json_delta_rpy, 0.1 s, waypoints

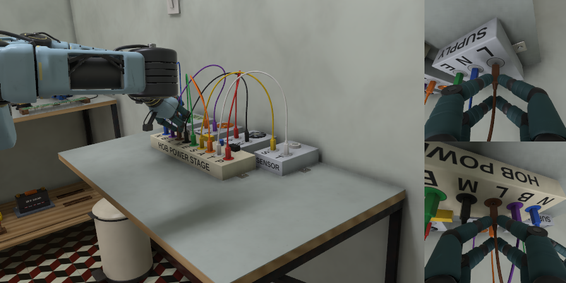R 584 80 887, 65 27 -71, -34 94 4, 4, tips 18 -11 129, 19 9 130, -19 5 128, -19 -5 128. L 708 296 885, 57 -35 -75, 50 87 -3, 4, tips 18 10 130, 19 -10 130, -19 -4 128, -19 5 128. Base. Camera -4 -941 1199, 54 78 -30, 81 -58 -7

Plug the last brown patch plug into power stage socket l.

{"right": {"position": {"x": 3.2, "y": -0.2, "z": -14.1}, "rotation": {"roll": 0.1, "pitch": -0.5, "yaw": 0.4}, "grip": 0.00, "thumb": {"thumb_x": 0.5, "thumb_y": 29.6, "thumb_z": -18.8}, "index": {"index_x": 0.0, "index_y": -43.0, "index_z": -38.0}, "middle": {"middle_x": 0.0, "middle_y": -35.7, "middle_z": -31.8}, "ring": {"ring_x": 0.0, "ring_y": 35.9, "ring_z": -32.0}}, "left": {"position": {"x": 2.3, "y": -1.2, "z": -14.3}, "rotation": {"roll": 0.1, "pitch": -0.2, "yaw": 0.0}, "grip": 0.00, "thumb": {"thumb_x": 0.5, "thumb_y": -29.8, "thumb_z": -18.9}, "index": {"index_x": 1.0, "index_y": 42.9, "index_z": -37.9}, "middle": {"middle_x": 0.0, "middle_y": 35.9, "middle_z": -31.9}, "ring": {"ring_x": 0.0, "ring_y": -35.8, "ring_z": -31.9}}, "base": {"forward": 0.3, "left": 0.1, "turn_left": 0.0}}
